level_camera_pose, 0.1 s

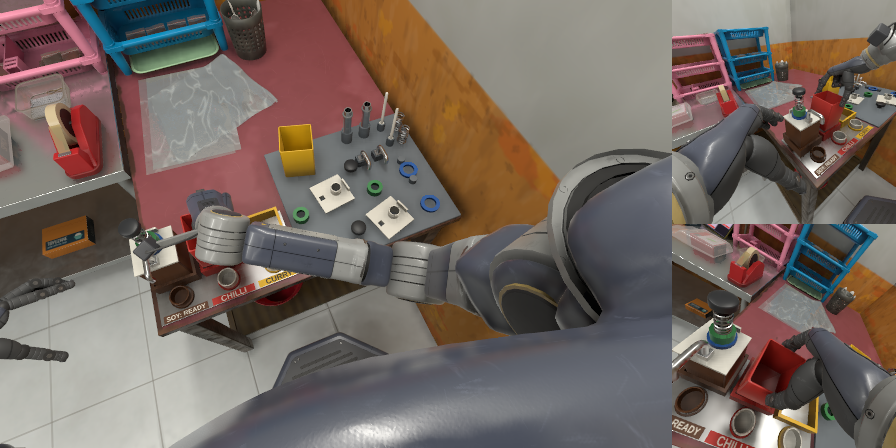R -265 608 284, -24 97 1, -38 -10 92, 80, tips 15 2 124, 24 99 126, 6 95 125, -10 43 56, -22 42 51. L -462 571 96, 55 79 26, 8 26 -96, 96, tips 15 12 123, 21 -106 124, 4 -106 125, -13 -107 122, -28 -104 102. Base. Head -22 64. Camera 763, 0 90 44, 100 0 0
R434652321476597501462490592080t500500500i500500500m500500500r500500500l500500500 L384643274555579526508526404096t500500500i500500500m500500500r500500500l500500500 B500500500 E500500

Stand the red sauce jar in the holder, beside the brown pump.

R434653321479598500462492592065t502523499i499494502m500488499r500499500l501499501
